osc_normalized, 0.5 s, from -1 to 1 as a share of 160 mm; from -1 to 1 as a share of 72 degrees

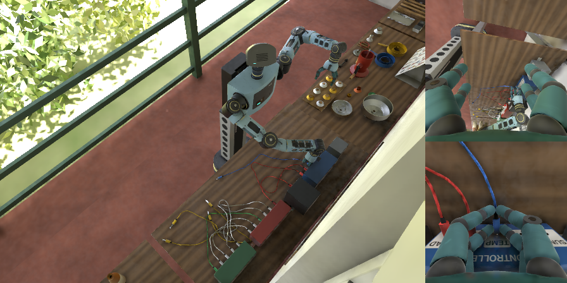R 523 6 850, -7 0 -100, 1 100 0, 0, tips 19 -9 130, 19 7 131, -19 13 131, -19 -12 131. L 297 410 1136, 4 -27 -96, 98 17 -1, 88, tips 19 52 131, 19 -52 131, -19 -52 131, -19 52 131. Base. Camera 774 -1025 2594, -40 35 -85, 72 70 -5

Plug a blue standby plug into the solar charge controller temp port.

[0.001, -0.001, -0.002, 0.000, 0.000, 0.000, 0.71, 0.000, -0.014, 0.001, 0.000, 0.018, 0.000, 0.000, 0.010, 0.002, 0.000, -0.010, 0.006, 0.000, 0.000, 0.000, 0.000, 0.000, 0.000, -0.58, 0.000, 0.000, 0.000, 0.000, 0.000, 0.000, 0.000, 0.000, 0.000, 0.000, 0.000, 0.000, 0.000, 0.000, 0.000]
